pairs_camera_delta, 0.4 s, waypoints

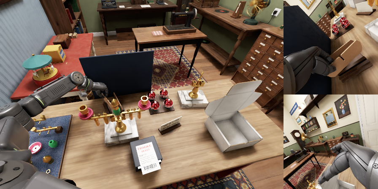R 418 -50 251, -23 -34 91, 94 -33 12, 81, tips 13 -10 103, 18 89 104, 3 90 105, -11 90 102, -24 88 86. L -226 11 771, 8 66 74, -85 43 -30, 0, tips 13 -32 104, 19 -44 105, 5 -42 105, -8 -34 50, -18 -33 45. Base. Head 18 46. Camera 649, 0 -69 -72

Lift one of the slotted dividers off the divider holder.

R: position x=+0 y=+0 z=+0 | L: position x=+12 y=-62 z=-78 rotation rx=-3.9 ry=-3.4 rz=-13.6 thumb thumb_x=+1 thumb_y=-10 thumb_z=-3 index index_x=+0 index_y=+4 index_z=-1 middle middle_x=+0 middle_y=+5 middle_z=-3 ring ring_x=+0 ring_y=-1 ring_z=-3 little little_x=+0 little_y=-1 little_z=-2 | base forward=+0 left=+0 turn_left=+0.0
